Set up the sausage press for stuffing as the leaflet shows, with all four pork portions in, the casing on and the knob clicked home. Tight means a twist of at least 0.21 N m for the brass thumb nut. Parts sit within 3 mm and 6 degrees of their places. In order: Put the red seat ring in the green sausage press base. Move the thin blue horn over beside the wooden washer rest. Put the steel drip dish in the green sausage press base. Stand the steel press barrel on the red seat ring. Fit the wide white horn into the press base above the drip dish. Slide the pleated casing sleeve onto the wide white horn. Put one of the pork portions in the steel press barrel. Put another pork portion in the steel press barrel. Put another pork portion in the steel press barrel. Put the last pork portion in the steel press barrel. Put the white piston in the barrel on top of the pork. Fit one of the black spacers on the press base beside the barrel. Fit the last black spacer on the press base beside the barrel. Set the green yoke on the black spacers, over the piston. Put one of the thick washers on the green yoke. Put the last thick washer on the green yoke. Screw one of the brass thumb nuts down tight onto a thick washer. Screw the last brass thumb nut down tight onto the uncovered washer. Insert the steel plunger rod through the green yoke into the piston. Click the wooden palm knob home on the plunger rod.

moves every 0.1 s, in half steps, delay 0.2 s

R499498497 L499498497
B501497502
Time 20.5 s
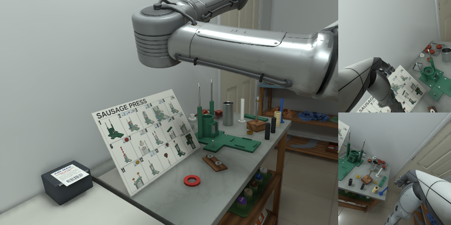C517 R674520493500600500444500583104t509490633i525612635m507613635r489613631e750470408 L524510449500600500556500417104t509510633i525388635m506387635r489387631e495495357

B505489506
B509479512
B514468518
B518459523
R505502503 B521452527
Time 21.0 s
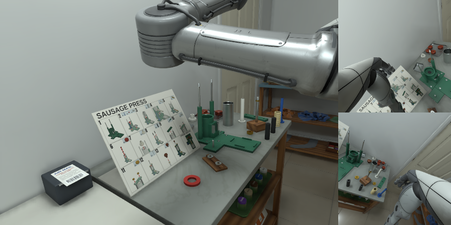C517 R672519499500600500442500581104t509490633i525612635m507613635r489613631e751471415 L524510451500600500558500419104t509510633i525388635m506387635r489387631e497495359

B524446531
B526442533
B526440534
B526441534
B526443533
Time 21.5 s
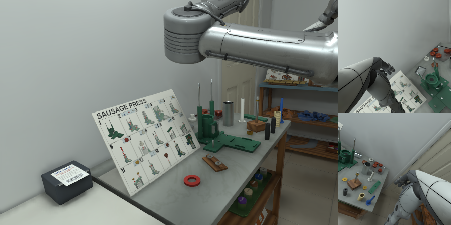C517 R669520529500600500433500574104t509490633i525612635m507613635r489613631e756471452 L527510465500600500567500426104t509510633i525388635m506387635r489387631e509495369

B524447530
B520454526
B516462522
B512470517
B508480511
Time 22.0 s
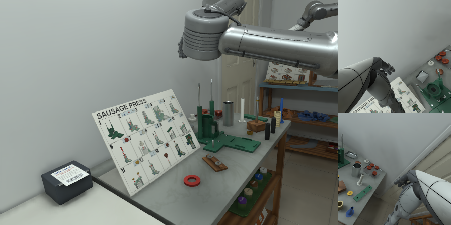C517 R661521559500600499425500566104t509490633i525612635m507613635r489613631e756470492 L527511479500600499575500434104t509510633i525388635m506387635r489387631e521495381

L501498493
R500496494
hold
hold
hold
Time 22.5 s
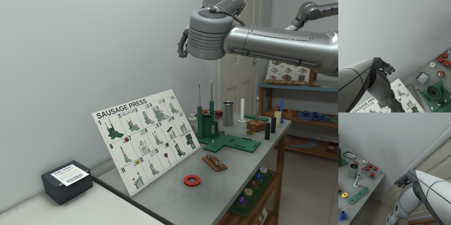C517 R659520564500600500423500564104t509490633i525612635m507613635r489613631e756470504 L527510481500600500577500436104t509510633i525388635m506387635r489387631e524495385

hold
hold
hold
hold
hold
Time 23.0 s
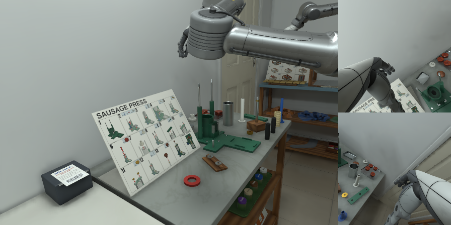C517 R659520565500600500423500564104t509490633i525612635m507613635r489613631e756470504 L527510482500600499577500436104t509510633i525388635m506387635r489387631e524495385

hold
Li499500500m500505500r500501500
Li496500500m499530495r499519501
Li493500500m499557473r499551488
Li493500500m500556454r500566456
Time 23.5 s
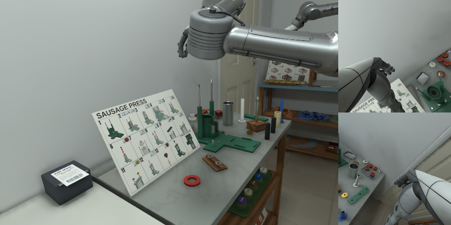C517 R659520565500600500423500564104t509490633i525612635m507613635r489613631e756470504 L527511482500600500577500436104t509510633i524387635m506390635r489388631e524495385

Lm501533453r501548446
Lm500511471r502519458
Lm501502489r501503482
Lm500501496r501501493
Lr500499495
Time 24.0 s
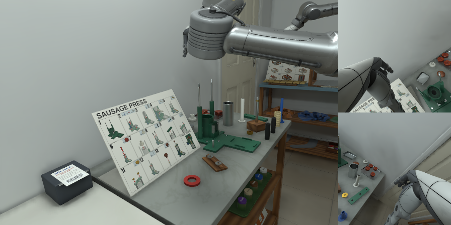C517 R659520565500600500423500564104t509490633i525612635m507613635r489613631e756470504 L527510481500600500577500436074t509510633i517388634m506453583r489457578e524495385

hold
hold
L499510486500502500500t501495501i500508502
L497524473500504500500t501492501i499511502
L493540459500504500500t502489501i500514501
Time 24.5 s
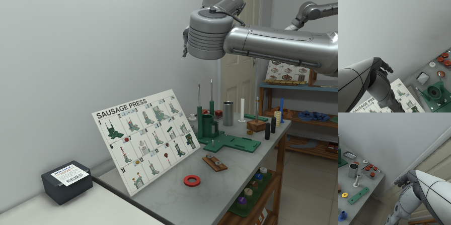C517 R659520565500600500423500564104t509490633i525612635m507613635r489613631e756470504 L527511481500600500576500436073t509510633i517388634m506453580r489456572e524495385

L491554450500506500500t502489500i500511500
L489564440500510500500t502491500i500509497
L489572431500510500500t502491496i500508493
L487578427501510499500t502491493i500509491
L487578427501510499500t503490490i500509490
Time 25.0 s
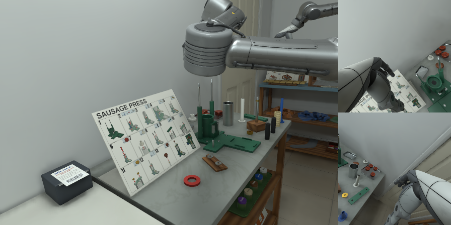C517 R659520565500600500423500564104t509490633i525612635m507613635r489613631e756470504 L525525469499600500572500431048t511494634i516407634m506453580r489456572e521503372

L487578430499510499500t502490491i500510494
L487578430499510499500t502490494i501510497e509530412
L489578428499510499500t501491498i501511500
L489578428500510500500i501505500
L489578428501510499500t501496500i501505500
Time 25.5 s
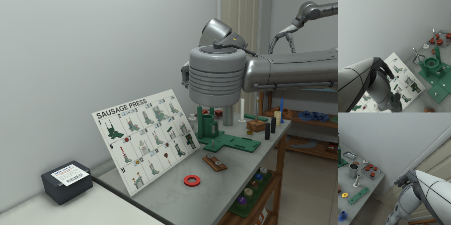C517 R659520565500600500423500564104t509490633i525612635m507613635r489613631e756470504 L522546450500600500565500424024t515478622i517423623m506453580r489456572e520515347

L489578428501510499500t500497500
L487580430500510500500t501496500
L487578430500510500500t501496500
L489578428500510500500t500496499i500505499r500500499
L489578428500510500500t500499500i499500500
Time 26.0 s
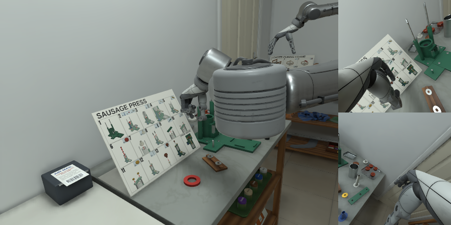C517 R659520564500600500423500564104t509490633i525612635m507613635r489613631e756470505 L518568431500600500558500418015t516472622i518429624m506453580r489456572e527521323

L487578430500510500500t500499500
L487578430500510500500
L490576433500510500500
L489572437500510500500r500500501
L491566450500508500500
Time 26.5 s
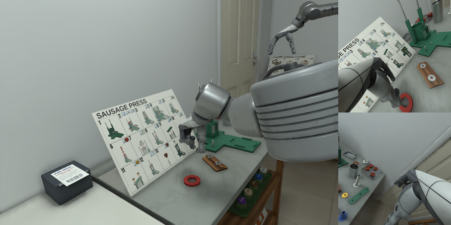C517 R659520564500600500423500564104t509490633i525612635m507613635r489613631e756471505 L515590413500600500549500413012t516469622i518429624m506453580r489456571e537521305

L495558463500504500500
L499548480500502500500
L501538490500502500500
L500524494
L501514499
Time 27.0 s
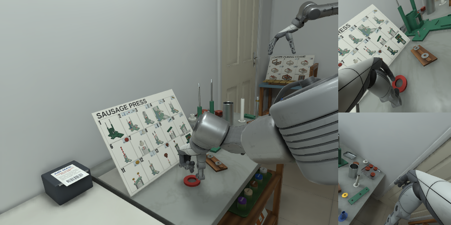C517 R659520564500600500423500564104t509490633i525612635m507613635r489613631e756471505 L513606403500600500544500410012t516469622i518429624m506453580r489456572e542523299

L501506499
L501502499
L501500499
hold
hold
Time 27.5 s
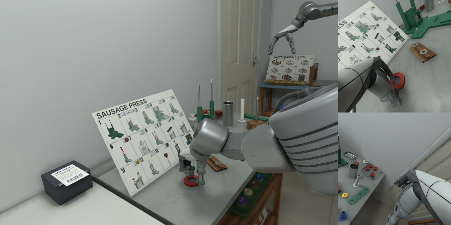C517 R659520564500600500423500564104t509490633i525612635m507613635r489613631e756471505 L513609402500600500544500410012t516469622i518429624m506453580r489456572e542526299

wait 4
L501498499
hold
hold
L503500500
L503504500
L503508500e496500504
L503510500e496502504
L503510500e499508501
L503510500e499514504
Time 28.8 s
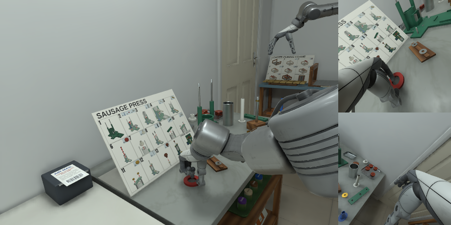C517 R659520564500600500423500564104t509490633i525612635m507613635r489613631e756471505 L514610402500600500544500410012t516469622i518429624m506453580r489456572e542527299

L501510499
L501510499
L501510499
L501508499
L501506499
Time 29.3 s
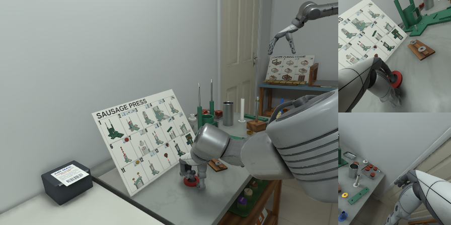C517 R659520564500600500423500564104t509490633i525612635m507613635r489613631e756471505 L514613402500600500544500410012t516469622i518429624m506453580r489456572e542529300

L501504499
hold
Li500500501
L501498499
hold
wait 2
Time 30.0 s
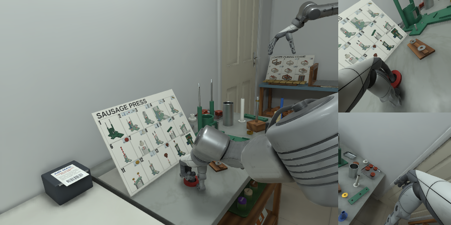C517 R659520564500600500423500564104t509490633i525612635m507613635r489613631e756471505 L514614403500600500544500410012t516469622i518430623m506453580r489456572e542530300

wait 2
Lt500497500i500503500
Lt501495500i501505500
hold
Lt501495500i501505500
Lt501495500i500505500
Lt501495500i500505500
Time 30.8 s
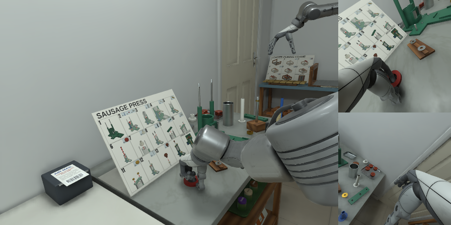C517 R659520564500600500423500564104t509490633i525612635m507613635r489613631e756471505 L514614403500600500544500410005t517465622i519434624m506453580r489456572e542530300

Lt501495500i500505500
L501502499t500498499i500502499r500500499
L501502499t500496498i501505497m500500497r500500497
Lt500496498
Lt500495499i501505498m500500496r500500497
